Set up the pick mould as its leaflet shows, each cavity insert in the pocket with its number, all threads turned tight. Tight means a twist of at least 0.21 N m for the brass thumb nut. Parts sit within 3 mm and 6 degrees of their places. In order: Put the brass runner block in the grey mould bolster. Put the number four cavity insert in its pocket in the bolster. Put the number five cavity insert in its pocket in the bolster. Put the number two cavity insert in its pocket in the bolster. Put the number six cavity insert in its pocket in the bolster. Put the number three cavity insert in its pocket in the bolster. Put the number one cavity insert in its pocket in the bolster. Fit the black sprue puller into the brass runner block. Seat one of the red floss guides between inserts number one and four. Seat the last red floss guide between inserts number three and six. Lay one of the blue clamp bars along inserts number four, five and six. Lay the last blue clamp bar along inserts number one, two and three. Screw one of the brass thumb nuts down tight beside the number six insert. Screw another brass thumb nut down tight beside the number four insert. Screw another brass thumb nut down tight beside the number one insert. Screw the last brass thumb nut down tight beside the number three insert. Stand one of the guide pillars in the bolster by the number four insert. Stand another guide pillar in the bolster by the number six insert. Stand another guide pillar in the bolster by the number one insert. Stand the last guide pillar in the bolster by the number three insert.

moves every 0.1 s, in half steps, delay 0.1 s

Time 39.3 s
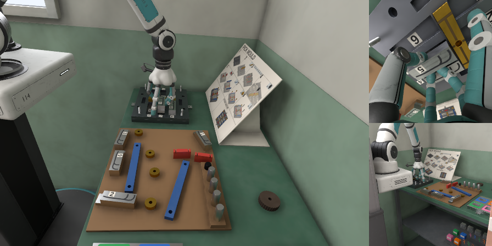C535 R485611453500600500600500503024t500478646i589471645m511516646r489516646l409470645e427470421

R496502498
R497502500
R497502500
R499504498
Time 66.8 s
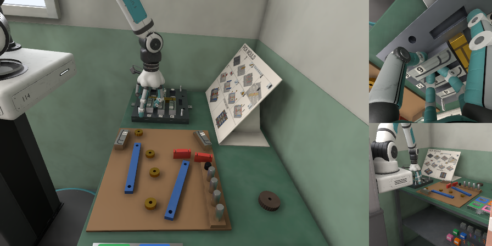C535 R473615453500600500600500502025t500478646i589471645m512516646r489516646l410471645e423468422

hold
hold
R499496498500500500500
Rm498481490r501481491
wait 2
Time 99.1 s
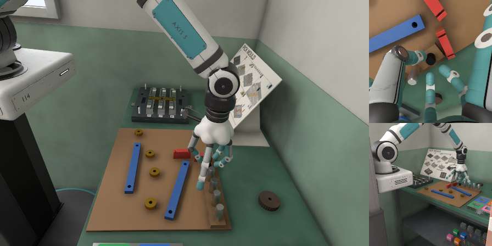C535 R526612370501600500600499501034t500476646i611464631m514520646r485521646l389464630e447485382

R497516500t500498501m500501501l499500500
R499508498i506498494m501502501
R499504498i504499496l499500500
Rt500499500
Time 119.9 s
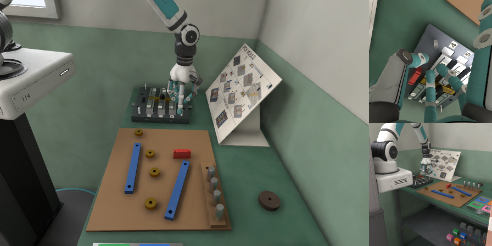C535 R504604445500600501409499541022t500481646i605466636m511516647r489516647l394465635e433474416

R501498380498556501500
R501498380497556500500
R502498381497556500500i503499497
R502498381500556500500
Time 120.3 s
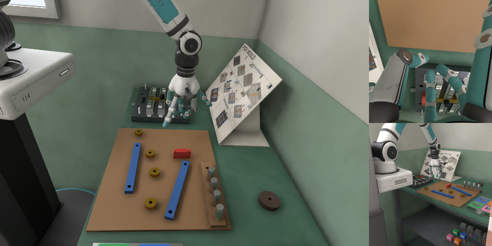C535 R505604419499600500434499575022t500481646i610464632m512516647r489516647l387463629e433471405

R501498387500554500500
R500502392497554500500
R500508410497548500500
R500514434500536500500
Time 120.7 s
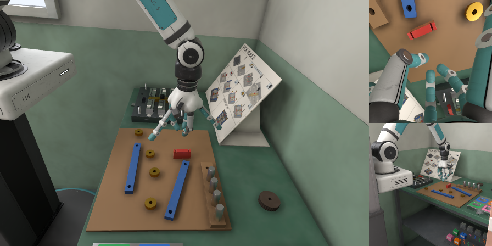C535 R506605394499600500471499596022t500481646i612464630m512516647r489516647l387463629e434470394

R498514460500522500500
R498512480497510500500
R498506494497504500500
hold
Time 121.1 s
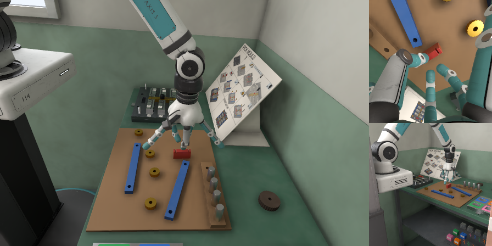C535 R506608384499600500490500599022t500481646i612464630m512516647r489516647l387463629e435472389

hold
R499498498
hold
R499500498t500497500m501502500r498502500
R499504498502500499500
R499510498t500497500m501502500
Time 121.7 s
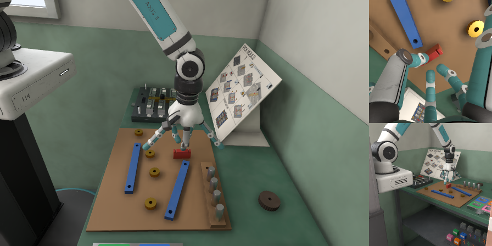C535 R506608384499600500490500600023t500481646i612464630m512516646r489516647l387463629e436472389

R497518500
R497524500
R497526500
R499522498
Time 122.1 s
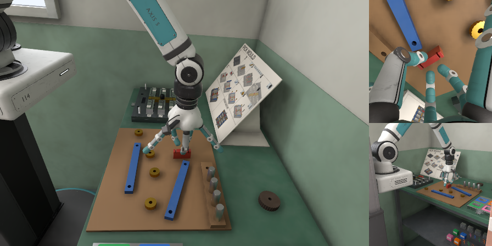C535 R506612384500600500490500600028t500478646i612464630m513518647r487517647l387463629e438474389

R497514500
R497506500
hold
hold
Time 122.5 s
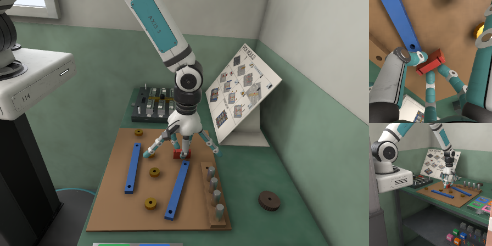C535 R506616385500600500490500600028t500478646i612464630m513518647r487517647l387463629e440476389

hold
Rt500503500i501499499m498497500r503497500
Rt500505500m497496500r504495500
Rm497496500
Rt500505500i501500499m497496500r504495499
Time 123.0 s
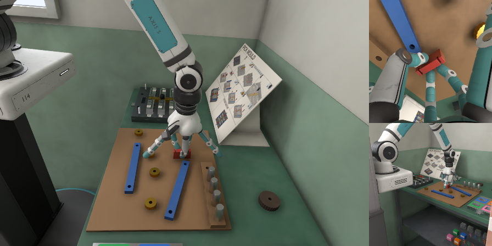C535 R506616385500600500490500600021t500481646i612463630m511515647r489515647l387463629e440476389

Rt500505500m497496500r504495499
Rt500505500m497496500r503495500
Rt500499500m497495500r500499500
Rt500509495i500500499m495493495r505493495l501500501
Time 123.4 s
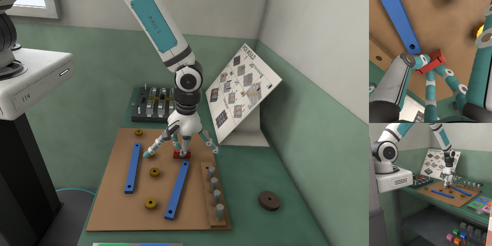C535 R506616385500600500490500600013t500485647i611464631m509512648r492512648l387463629e440476389

Rt500518489i497501502m491488490r509487489l504501503
Rt500522485i494502505m490486487r511484487l507502506
R499498498t500522485i494502505l506502505
Rt500523484i496501503m490485488r510484487l506502505
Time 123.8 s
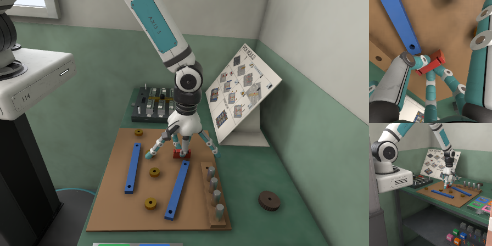C535 R506616385500600500490500600010t500486646i604466637m507510645r494510646l392465634e440476389

Ri498501501m490484488r510483487l506502505
Ri499500501l506502504
Rl506502504
R497494500
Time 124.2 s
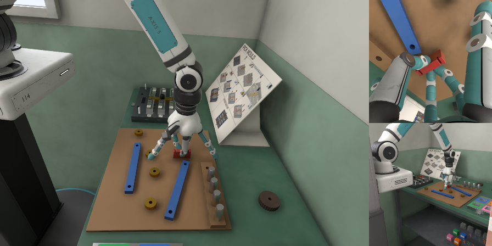C535 R506616384500600500490500600009t500486646i598468641m507510645r494510646l400467639e440476389

R497486500l505502503
R492472510500508500500
R486456525500518500500i501500499m491484488r509482487l504502502
R473446546500530500500r509482488l504501502
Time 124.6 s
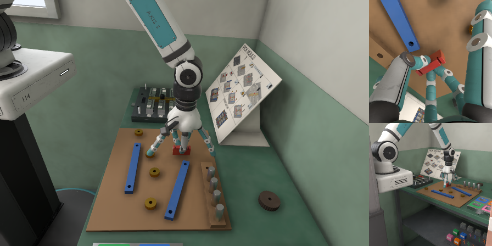C535 R505612386500600500495500600009t500486646i599468641m507510645r494510646l405469642e438474390

R462444568500542500500
R454456584500550500500l504501502
R451472593500552500500
R449484597500554500500
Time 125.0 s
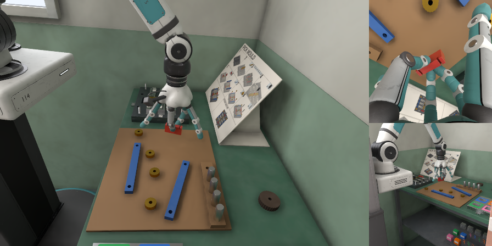C535 R497602402500600500527500596009t500486646i596469643m507510645r494510646l409470644e428466396

R447492598503554500500
R447498598503554500500
R447498598501556502500
R447498598501556502500m492483489r508481487
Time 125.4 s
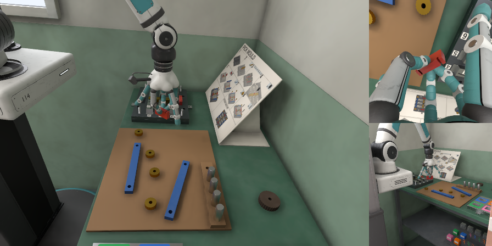C535 R486601424500600500563500578009t500486646i595469643m507510645r494510646l410471645e421462405

R445498600502554499500
R447498598502554499500
R447498598503556500500
R449504595503554500500
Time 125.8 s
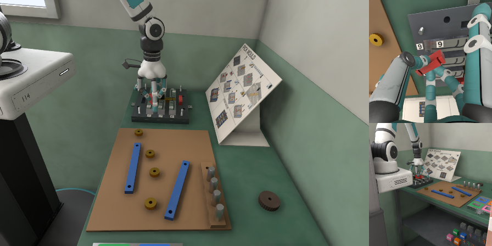C535 R474601446501600499589500546009t500486646i595469643m507510646r493510646l410471645e416461414

R453514589503552500500
R461524574501546502500
R470532555501536502500
R481530533503524500500
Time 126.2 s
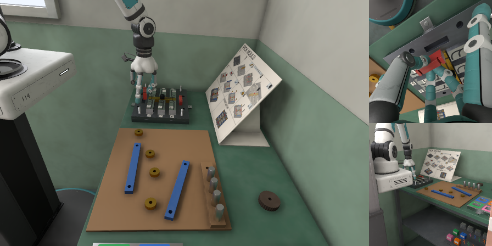C535 R465605464500600499599500511009t500486646i595469643m507510646r493510646l410471645e414463423

R492520513502512499500
R497510502
hold
Rt500523484m493483489r507481488
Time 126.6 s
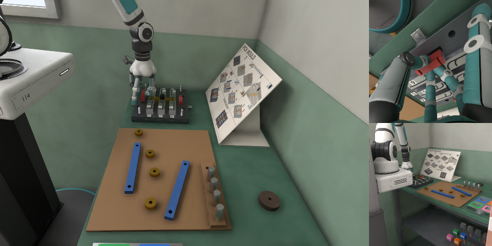C535 R463610467500600500600500503009t500486646i595469643m507510646r493510646l410471645e416466427

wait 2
R499500498500500503500
R500500500499500508500
R500502500498500511500
R500502500
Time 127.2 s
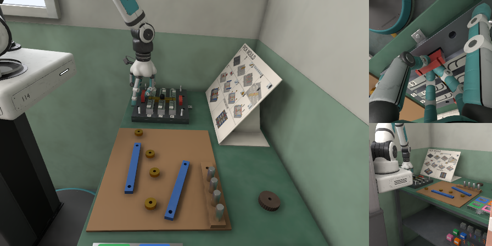C535 R463610467497600499600503503009t500486646i595469643m507510646r493510646l410471645e417466428

R497504500
R497504500
R497506500m494483489r506480487
R499506498
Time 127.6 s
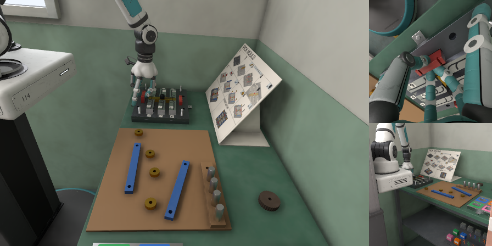C535 R463611467495600499600505503009t500486646i595469643m507510646r493510646l410471645e419468429

R499506498
R498506497
hold
hold
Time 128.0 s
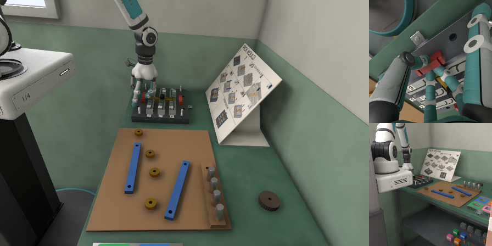C535 R463613468495600499600505503009t500486646i595469643m507510646r493510646l410471645e419469429

R497498500
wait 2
Rt500512492i502499499m497491495r504490494
Rt500500501i501500500m500499500r500499500
Rt500499500m500501500r500501500
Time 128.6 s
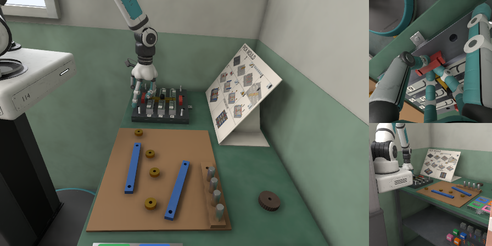C535 R463613468495600499600505503010t500486646i596469643m507510646r493510646l410471645e420469430

Rm500501500r499501500
Rt500501498m501501499
Rt500500499i502499499m501501500r499501500l499500499
Rt500498499i504498497m503503500r497504500l496499498
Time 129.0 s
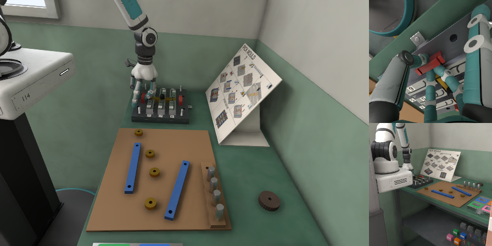C535 R463613468495600499600505503013t500483647i594470644m507512646r493511646l410471645e419469429

Rm503503500r496504500
Ri503499498m503504500r496504500
Rt500501500i501500500r497504501
Rt500501500i501500500m502503501
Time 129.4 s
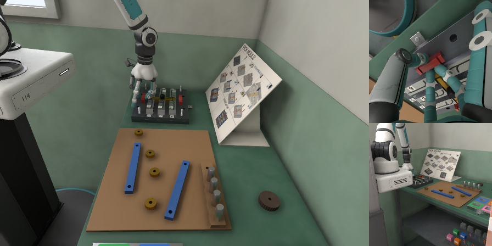C535 R463613468495600499600505503018t500481646i598468641m510513645r490513645l407470643e419469429

hold
Rm502503502r498504502
hold
Rm501503502
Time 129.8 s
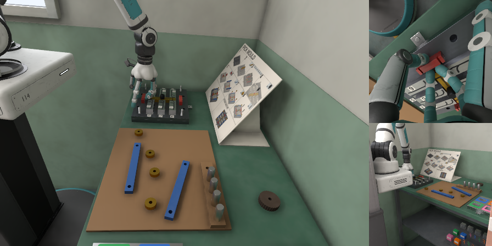C535 R463613468495600499600505503019t500482646i598468641m510514645r489514645l406470643e419469429

Rm501503502
Rr499503502
R499492496m501503502
R500484490500500497500r499503502
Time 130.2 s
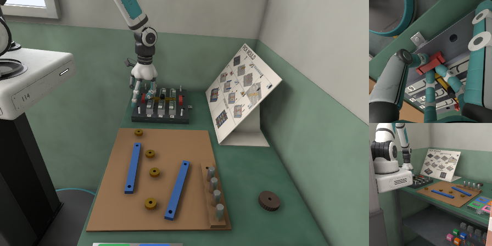C535 R463613468495600499600505503020t500482646i599468641m510514646r489515646l406470643e419469429

R502470474
R501460456501500494500i504499497m500499500r501499500l494498496
R501462428501500494500t500499500i509497493r501498499l488496492
R502468406501498494500i511496491l487496491
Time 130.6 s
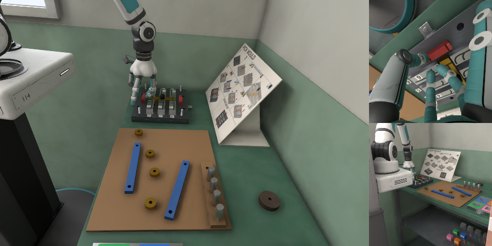C535 R464607461498600500600502504022t500482646i600467640m511516647r489517647l404469641e416464424

R506480391t500499501l489496492
R505492386i506498494l491497493
R506498383i504499496
R506500381l497499497
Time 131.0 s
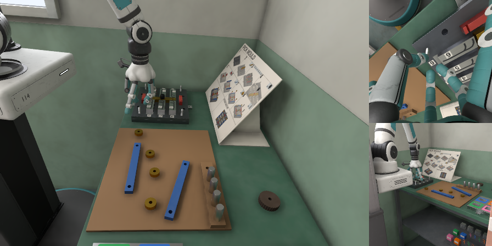C535 R466603437500600500600500504022t500481647i610464631m511515647r489515646l389464631e412458412

R506500381
R506498383l499500499
R505498382
R506500381l497499498
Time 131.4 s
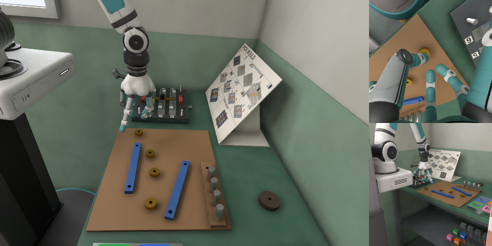C535 R467603412500600501600500504022t500481647i612464629m511515647r489515646l390464632e411457402

R506500381l497499497
R506502383
R506512391
R506524401
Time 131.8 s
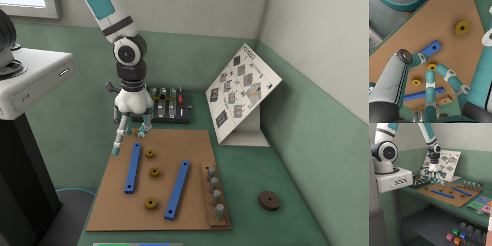C535 R469604387500600501600500504022t500481647i612464629m511515647r489515646l387463629e412456392

R505534423
R505536448499498498500
R500530473
R500518490
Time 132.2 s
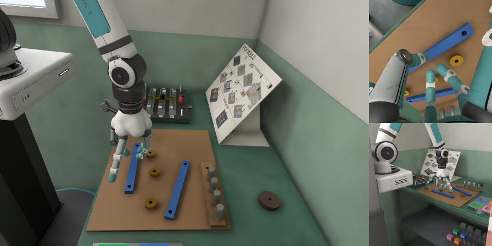C535 R470611372500600501600500505022t500481647i612464629m511515647r489515646l387463629e419460384

hold
R499500498
hold
hold
hold
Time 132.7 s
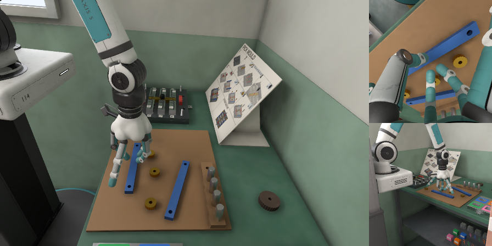C535 R470613371500600500600500505022t500481647i612464629m511515647r489515646l387463629e421462383

hold
R498500501
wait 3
R497502500t500496500m502503500r497503500
R497506500500502500500t500493500m504506500r495506500
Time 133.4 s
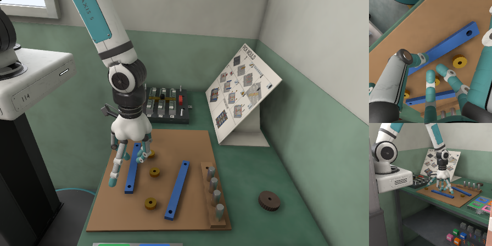C535 R470613372500600500600500505022t500481647i612464629m511515647r489515646l387463629e421462383

R496514498
R496522498m503504500
R497526500
R499524498
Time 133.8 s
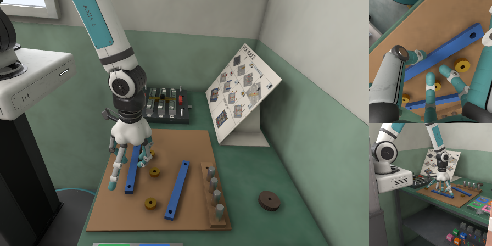C535 R470617371500600500600500504035t500474647i612464629m515521647r485521646l387463629e424464382

R497516500
R497510500
hold
hold
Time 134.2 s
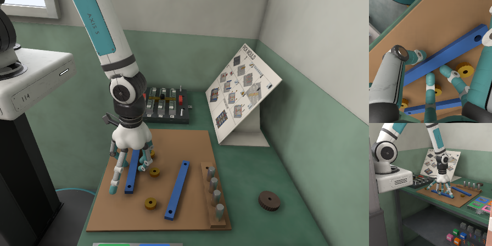C535 R470620371500600500600500504036t500475647i612464629m515521646r485521646l387463629e427466382

Rt500502500m499499500r501499500
Rt500505500m497496500r503496500
Rt500508500m495493500r505494500
Rt500510500m494491500r506492500
Rt500504499m498497499r502497499l501500501
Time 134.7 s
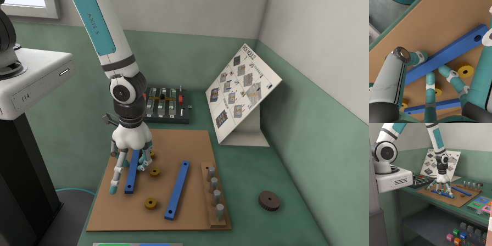C535 R470620371500600500600500504028t500479646i612464629m513518646r487518646l387463629e427466382

Rt500512493i498501502m494492494r506492494l505501504
Rt500520486i495502504m490485488r510485488l506502505
Rt500522485i494502505m489484488r511484488l506502505
R499500498500500500500i494502505m490483489r510483489l506502505
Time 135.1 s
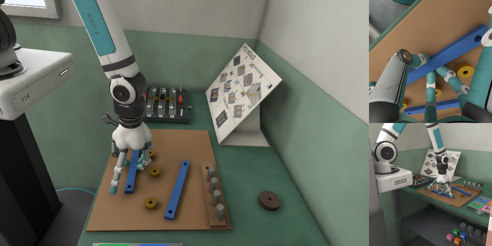C535 R470621371500600500600500504020t500483646i610464631m510515645r490516645l391464632e427466382

Ri494502505l506502505
Ri494502504r508483490l506502505
Ri494502504l506502504
Ri494502504m491483489l506502504
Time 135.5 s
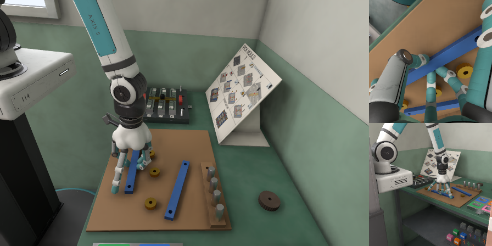C535 R470621371499600500600501504019t500483645i603467637m509515645r491515645l397466638e427466381

Ri494502504l506502504
R499492498i494502504l506502503
R498480501i494502504
R498460504500504500500i494502503m492483489
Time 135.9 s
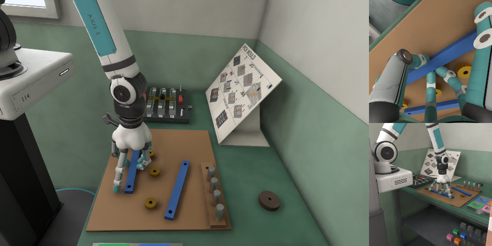C535 R470620371499600500600501504019t500483645i596469641m509515645r491515645l404469642e427466382

R499442513500510500500i495502503l504502502
R505428531499524498500
R510428552500540497500
R514440576502554499500
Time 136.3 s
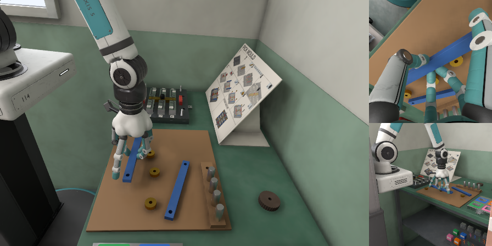C535 R471610375500600500600500495019t500483645i590471645m509515645r491515645l409471644e418460385

R518456592501562502500m492482489r507482489
R521474600501564502500
R522488604502566499500
R520494605502566499500
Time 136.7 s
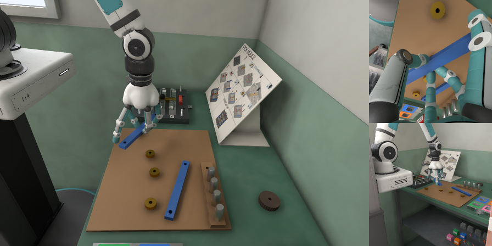C535 R475600394500600499588500453019t500483645i589471645m509515645r490515645l410471645e412457394

R520496605502566499500
R520498605502568499500m493482489
R522498604503568500500
R520502598503564500500
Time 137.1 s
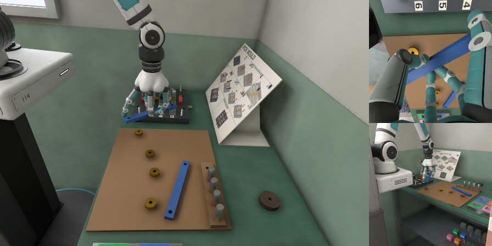C535 R479600417501600499554499416019t500483645i589471645m509515645r490515645l410471645e415458403

R518510588502560499500
R513518567502550499500
R509522547502538499500
R505518524502522499500m494482489r506482489
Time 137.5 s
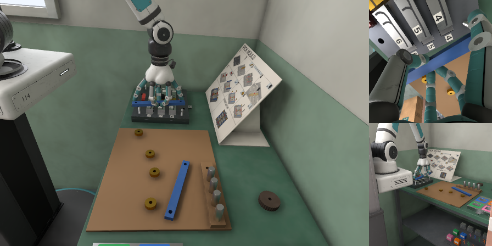C535 R483602436500600499513499401019t500483645i589471645m510515645r490515645l410471645e421463412

R500510507
R500502500
R499498498
hold
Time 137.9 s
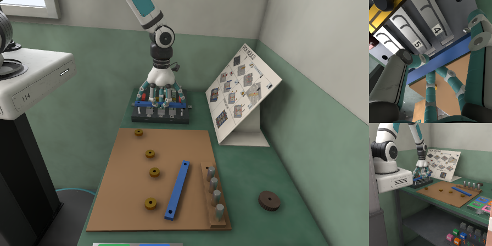C535 R484606440500600500504500400019t500483645i589471645m510515645r490515645l410471645e423465414

hold
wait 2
R500498500501502502500t500522486m495481490r505482490
R500500500502502503500
R500500500
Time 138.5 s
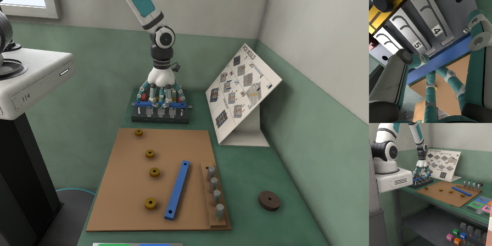C535 R484606440500600500503500400019t500483645i589471645m510514645r490514645l410471645e424465414

R499502498
R496504498
R496506498
R499506498
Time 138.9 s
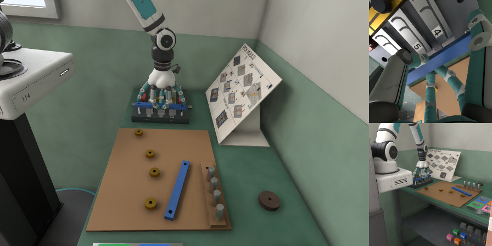C535 R484608440499600501503501400019t500482646i589471645m510514645r490514645l410471645e425466414

R499506498
R498506497
R497506495
R498506497
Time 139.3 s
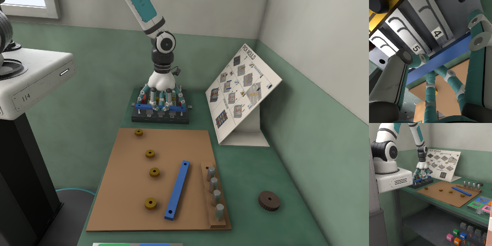C535 R484610440499600501503501400019t500482646i589471645m510514645r490514645l410471645e426467415

R498506497
R499506498
R499506498
hold
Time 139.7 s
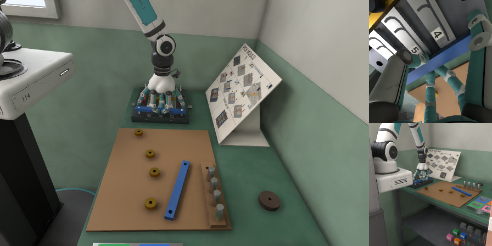C535 R484612440499600501503501400019t500483646i589471645m510514645r490514645l410471645e427468415

Rm495481489r504482490
hold
hold
R499496498500500500500
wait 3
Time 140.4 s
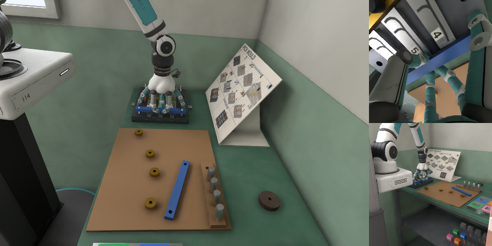C535 R485612440499600501503501400019t500482646i589471645m510514645r490514645l410471645e428469415

R497498500t500520487m493485491r506486492
Rt500510495m498492496r501493497
Rt500499500m500499500r500499500
Rm501500500r499500500
Rt500499500
